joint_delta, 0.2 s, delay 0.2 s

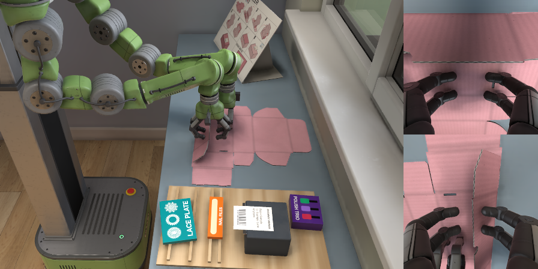R joints -14 -11 74 39 136 125 -26, 515 -89 776, 4 0 -100, -100 6 -4, 35, tips 18 -26 130, 18 25 130, -18 25 129, -18 -26 131. L joints -18 29 8 68 48 -132 -27, 571 33 741, 1 -1 -100, 7 100 0, 46, tips 19 31 131, 18 -31 130, -18 -31 131, -18 31 130. Torso joints 617. Base. Camera 501 -1107 1623, -1 77 -64, 100 1 0

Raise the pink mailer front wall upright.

R478310545662559478544497i500498500m500498501r500500500 L500498484492482529483515t500503503i500488506m500496502r500508504 T499 B500500500
